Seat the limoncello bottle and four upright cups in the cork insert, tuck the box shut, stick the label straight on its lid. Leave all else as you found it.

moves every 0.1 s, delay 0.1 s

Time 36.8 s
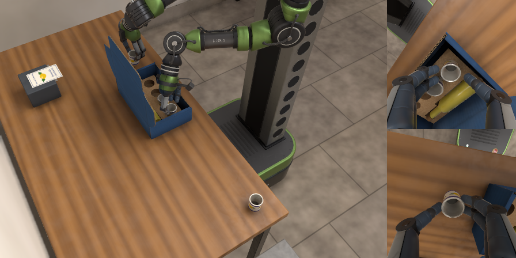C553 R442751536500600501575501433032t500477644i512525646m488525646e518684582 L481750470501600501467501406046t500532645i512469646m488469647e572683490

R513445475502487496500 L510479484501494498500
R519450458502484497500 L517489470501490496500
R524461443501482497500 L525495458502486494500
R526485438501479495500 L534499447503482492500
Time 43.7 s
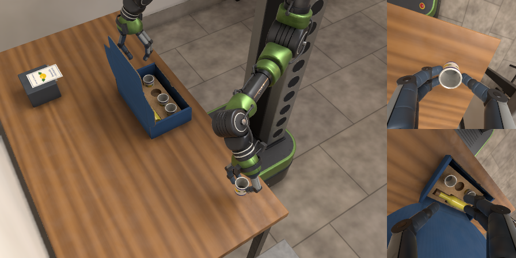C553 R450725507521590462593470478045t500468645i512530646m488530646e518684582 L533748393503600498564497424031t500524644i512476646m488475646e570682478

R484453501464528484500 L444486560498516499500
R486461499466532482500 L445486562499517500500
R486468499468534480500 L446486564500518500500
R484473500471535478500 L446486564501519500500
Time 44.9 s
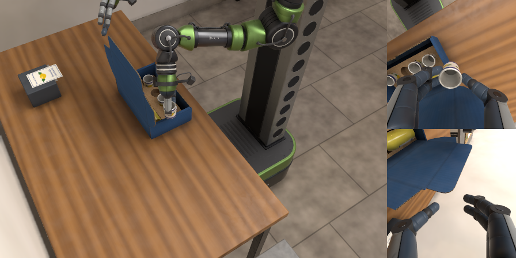C553 R427695501492538408524411462045t500468645i512530646m488530646e511683580 L478734458502600504495504400031t500524644i512476646m488475646e563682488

R496486482514484506500 L467506572510521503500
R500489489510488505500 L474513571510518504500
R501493495506493503500 L484518562510513504500
R502496498 L490520552509509504500
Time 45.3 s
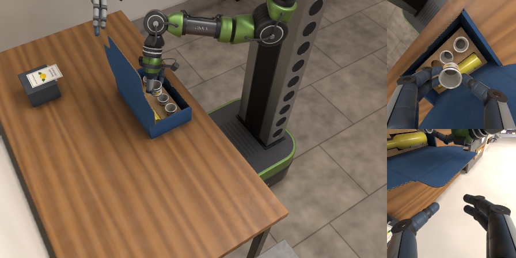C553 R425691496503550413535418454045t500468645i512530646m488530646e501681574 L468738482501599514472513405031t500524644i512476646m488475646e559681491

R501499499501499501500 L495518537507506503500
L498515526505503502500
L500509514
R501499500 L501504506502500501500
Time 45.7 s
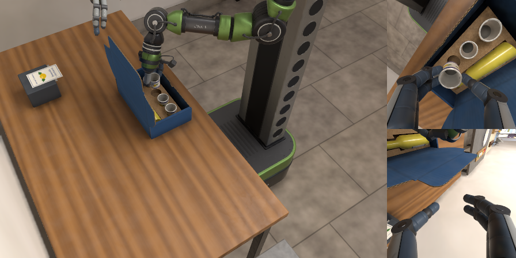C553 R425691496504551414536419454045t500468645i512530646m488530646e501681574 L466744493499598520467519407031t500524644i512476646m488475646e559681492

hold
hold
hold
L501499500
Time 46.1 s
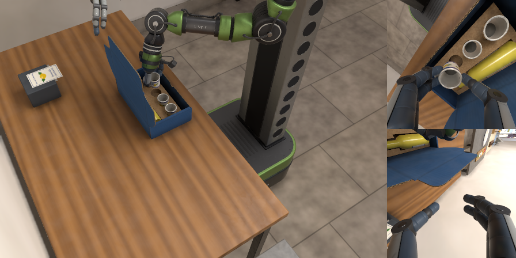C553 R425691496504551414536419454045t500468645i512530646m488530646e501681574 L466744493499598521467519408031t500524644i512476646m488475646e559681492

hold
R502500499 L501499499
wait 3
L502507499501501499500
L502514498501502498500
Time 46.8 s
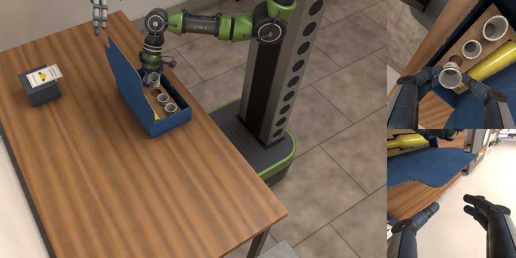C553 R426691496504551414536419454045t500468645i512530646m488530646e501681574 L466744493499598521467519408031t500524644i512476646m488475646e559681492

L502519498501502498500
L501521499
L501518499
L501515499500500500500
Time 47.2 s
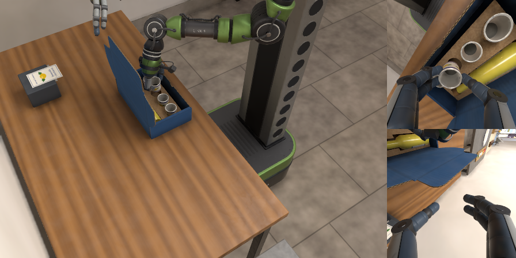C553 R426691496504551414536419454045t500468645i512530646m488530646e501681574 L466751492501598522466521408031t500524644i512476646m488475646e557681492

L501510499
L502507498
L501504497499500500500
L501503497497500500500
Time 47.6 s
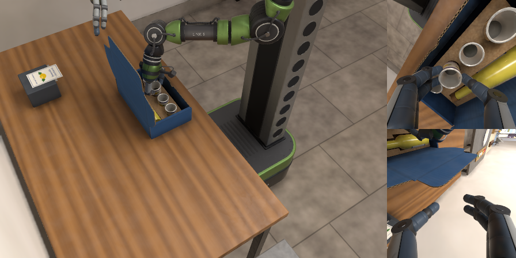C553 R426691496504551414536419454045t500468645i512530646m488530646e501681574 L466754492501598522466521408031t500524644i512476646m488475646e557681492

L501503499494500500500t500482494i500517495
L501504502491500500500
L501506505488500500500
L501507506487500500500
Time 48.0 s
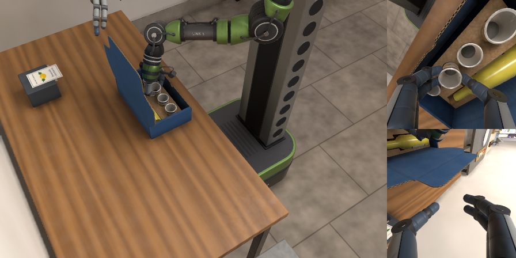C553 R426691496504551414536419454045t500468645i512530646m488530646e501681574 L466756492502599515466515407031t500524644i512476646m488475646e556681493

L501508506489500500500
L501507505491500500500
hold
hold
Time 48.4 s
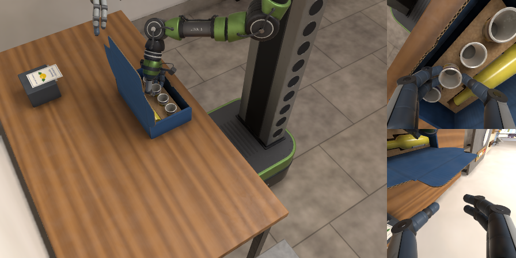C553 R426691496504551414536419454045t500468645i512530646m488530646e501681574 L466758493502600502466503406031t500524644i512476646m488475646e554680495

L501500500
hold
hold
Rt500499500i500502500m500502500 Lt500486496i500513496m500513496
Lt500495499i500504499m500505499
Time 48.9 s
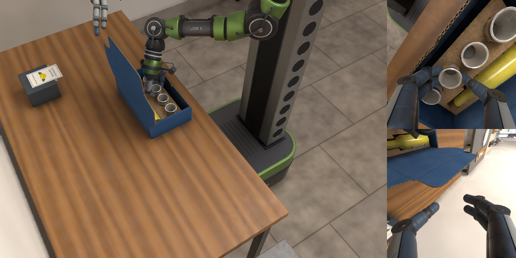C553 R426691496504551414536419454046t500468645i512532646m488532646e501681574 L466759493502600501466502406032t500525644i512476646m488475646e554680495

Rm500501500 Lt500501500i500499500m500499500
Lt500502500i500498500m500498500
Lt500503500i500497500m500497500
Lt500503500i500497500m500496500
Li500497500
Lt500502500i500497500
R502499500500500499500 L501498500t500502500
R502500501499503496500 L501491500t500502501m500499500
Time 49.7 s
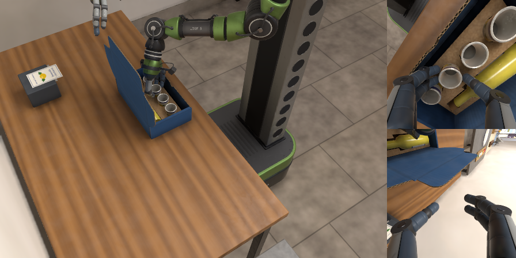C553 R426691496504551414536419454047t500468645i512532646m488532646e501681574 L466759493502600501466502406043t500530645i512470646m488470646e554680495

R502501502497506490500 L501481500t500502501
R503503505495512482500 L501470500i500499500
R503505508493516475500 L502464499500499499500t500501500
R503508511492520468500 L504468494502495498500
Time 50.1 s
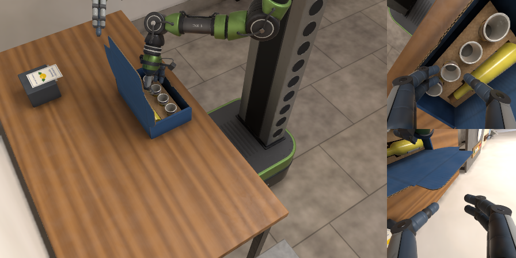C553 R426692497502546411516412455047t500468645i512532646m488532646e501681574 L466750493502600501466502406045t500532645i512469646m488469646e555681495

R504510514492522463500 L506475486504490497500
R505510513494520462500 L509481475507482496500
R506509511496517466500 L512483466510476494500
R506506508497512474500 L516482457514469493500
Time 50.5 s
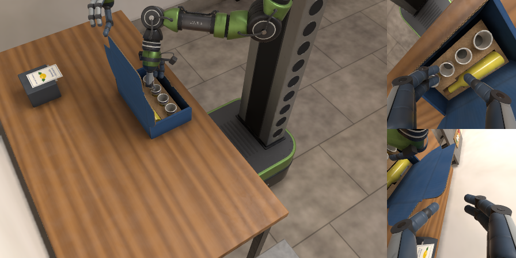C553 R427695502498539408467413464047t500468645i512532646m488532646e500681576 L469743487505599509484510402046t500532645i512469646m488469646e555681492

R506504505498508482500 L520481451518464492500
R504502503499504490500 L524480447522461492500
L527480445525460494500
L527482444527462499500
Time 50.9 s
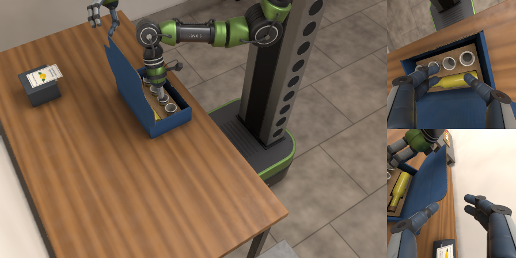C553 R428697503497538407451419468047t500468645i512532646m488532646e500681577 L476736470503593536528533410046t500532645i512469646m488469646e554680485

L527485445527464505500
R502499500500500500500 L526488447527467512500
L524489449526468517500
L520488451524466521500
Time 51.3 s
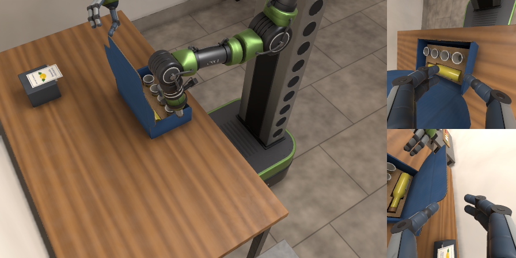C553 R428697503498538407450419468047t500468645i512532646m488532646e500681577 L484731452474576560554563444046t500532645i512469646m488469646e560681478

L514486451523464521500
L506486454523461516500
L497486457524460508500
L489490464525462497500
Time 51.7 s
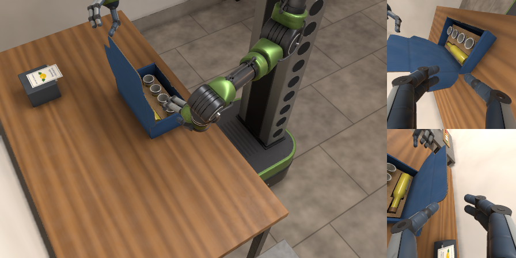C553 R428697503498538407450419468047t500468645i512532646m488532646e500681577 L486726436434550556554583489046t500532645i512469646m488469646e566681474

L483494472525466489500
L482499481522473484500
L483501489519480483500
L487502495514487485500
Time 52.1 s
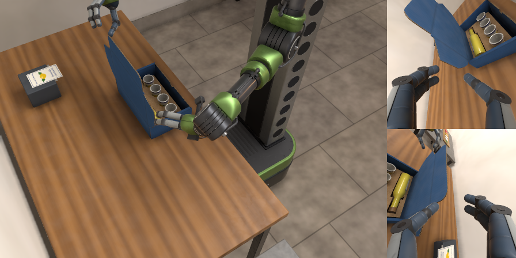C553 R428697503498538407450419468047t500468645i512532646m488532646e500681577 L480725427423547544562572532046t500532645i512469646m488469646e562679467

L491502499509492489500
L496501500505495493500
L499500501502498497500
hold
